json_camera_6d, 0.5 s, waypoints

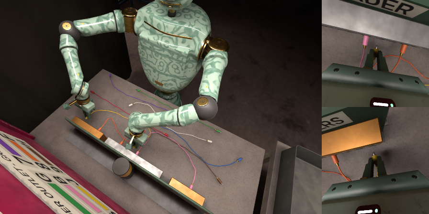R -435 53 866, -17 70 70, -86 -45 24, 11. L -138 206 786, -16 68 72, -86 -45 23, 11. Base. Camera 842, 4 -52 -85
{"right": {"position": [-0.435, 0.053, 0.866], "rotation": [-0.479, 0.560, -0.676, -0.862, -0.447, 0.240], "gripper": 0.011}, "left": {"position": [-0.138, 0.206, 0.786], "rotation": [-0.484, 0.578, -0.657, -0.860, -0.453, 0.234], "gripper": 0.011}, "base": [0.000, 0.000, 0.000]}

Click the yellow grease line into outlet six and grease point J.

{"right": {"position": [-0.437, 0.055, 0.866], "rotation": [-0.481, 0.558, -0.676, -0.861, -0.449, 0.242], "gripper": 0.000}, "left": {"position": [-0.139, 0.207, 0.786], "rotation": [-0.483, 0.579, -0.657, -0.860, -0.453, 0.234], "gripper": 0.000}, "base": [0.000, 0.000, 0.000]}
